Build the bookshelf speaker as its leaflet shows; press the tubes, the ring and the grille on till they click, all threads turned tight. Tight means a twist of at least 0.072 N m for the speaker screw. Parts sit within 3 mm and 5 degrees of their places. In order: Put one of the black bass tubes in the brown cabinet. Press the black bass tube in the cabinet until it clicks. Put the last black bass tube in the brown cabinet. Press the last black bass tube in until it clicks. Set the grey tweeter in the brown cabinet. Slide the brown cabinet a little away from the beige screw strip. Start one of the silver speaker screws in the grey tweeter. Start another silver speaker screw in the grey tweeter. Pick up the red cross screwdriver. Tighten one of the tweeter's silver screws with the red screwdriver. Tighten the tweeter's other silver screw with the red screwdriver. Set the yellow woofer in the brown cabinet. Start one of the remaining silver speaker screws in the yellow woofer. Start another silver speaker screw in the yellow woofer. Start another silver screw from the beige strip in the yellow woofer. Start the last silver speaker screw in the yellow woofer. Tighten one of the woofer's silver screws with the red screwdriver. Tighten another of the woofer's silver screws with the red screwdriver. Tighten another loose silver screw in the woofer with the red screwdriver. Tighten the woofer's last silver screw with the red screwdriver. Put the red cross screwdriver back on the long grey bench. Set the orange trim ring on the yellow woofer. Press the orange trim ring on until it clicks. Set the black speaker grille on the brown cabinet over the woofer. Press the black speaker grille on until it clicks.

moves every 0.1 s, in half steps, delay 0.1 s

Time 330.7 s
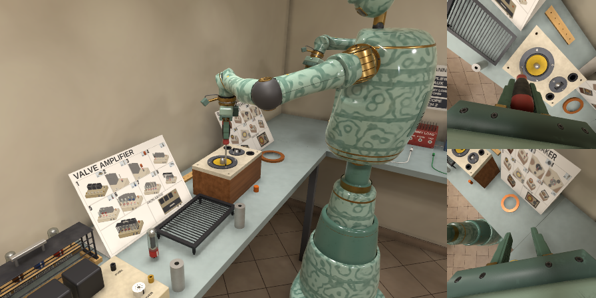C523 R609589688460590482460500592040e701542677 L501614543500600501517499598029e530555477

L500502500498616502500
L500502498498606502500
L498502500498588500500
L498496498500552500500
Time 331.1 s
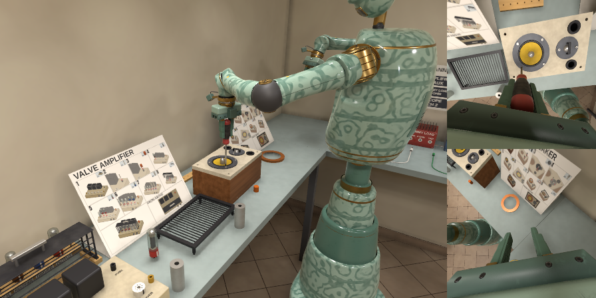C523 R609589688460590482460500592040e701542677 L501614543500600500585500552029e530556477

L502490498500512502500
L502488498500460502500
L500494500500418500500
L500498500502394498500
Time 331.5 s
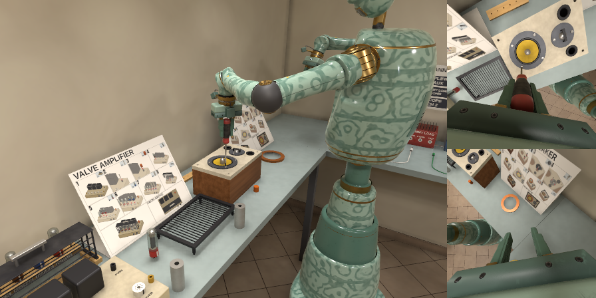C523 R609589688460590482460500592040e701542677 L501613543499600500590500543029e531556477

L502498500502386500500
L502500502500382500500
L500498500500382498500
L500498500502382498500
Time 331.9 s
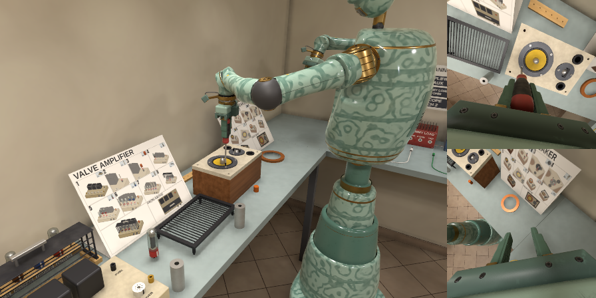C523 R609589688460590482460500592040e701542677 L501613543500600500529500596029e530554477

L500500502500384500500
L500498500500382500500
L500498500500382500500
L502498498502382500500
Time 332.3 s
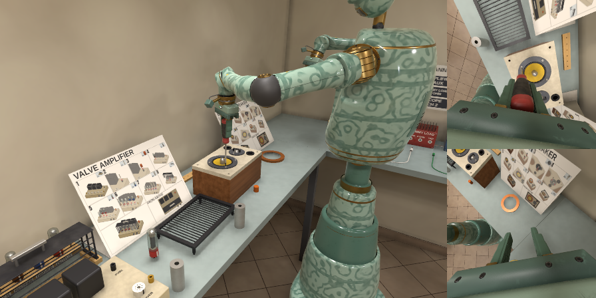C523 R609589688460590482460500592040e701542677 L501613544500600500444500583029e529552478

L502498498502382500500e498482498
L502498502500382500500
L498498502500382498500
L498500500502380498500
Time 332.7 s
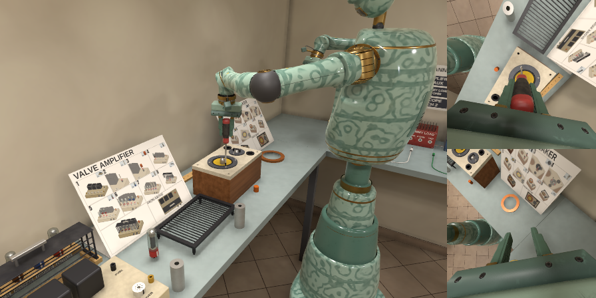C523 R609589688460590482460500592040e701542677 L501612544500600500400500509029e529548478

L500500498502380500500
L500498500500382500500
L502498500500382500500
L502498498502382500500
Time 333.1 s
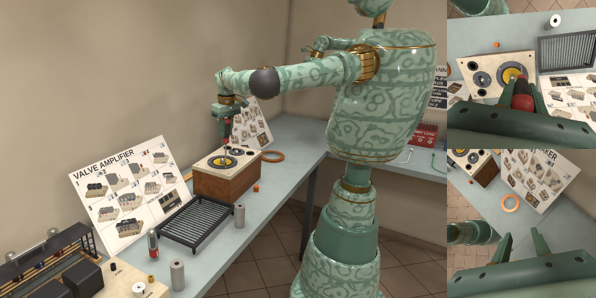C523 R609589688460590482460500592040e701542677 L501613544500600500431500428029e528546478

L500498498502384500500
L502498498502396500500
L502500500500412500500
L500500500500448500500
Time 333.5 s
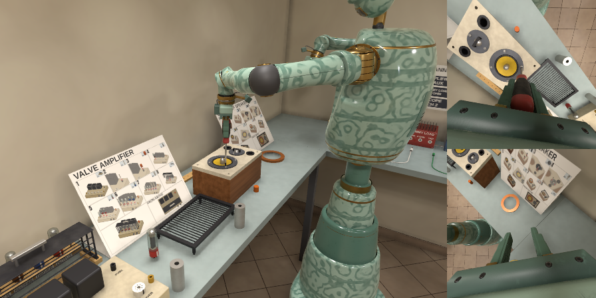C523 R609589688460590482460500592040e701542677 L501612543500600500508500400029e528544478

L500498500500482500500
hold
hold
L500506500
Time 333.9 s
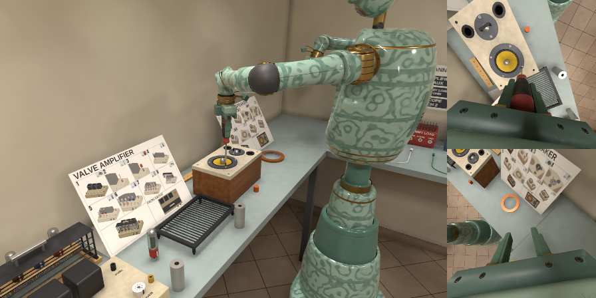C523 R609589688460590482460500592040e701542677 L501613544500600500531500405029e528544478

L500512502500506500500
L500510500500538500500
L500504498500576500500e500502500
L500504498500602500500
